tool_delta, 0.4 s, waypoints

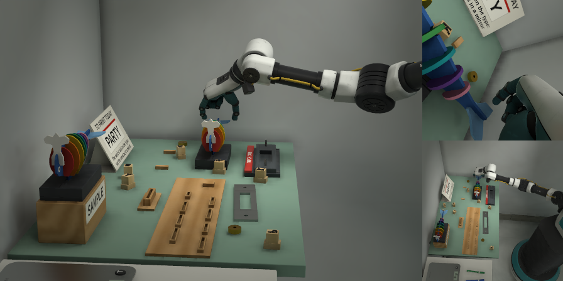R 24 441 1880, 5 88 47, -99 0 10, 45, tips 15 5 124, 15 88 125, 7 44 75, -10 40 66, -21 39 60. Base. Camera 1326, 0 26 96, 100 0 0

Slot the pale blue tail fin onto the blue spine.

R502489437501498500526t500483499i501517499m500500500r500499499l499501499 B500500500
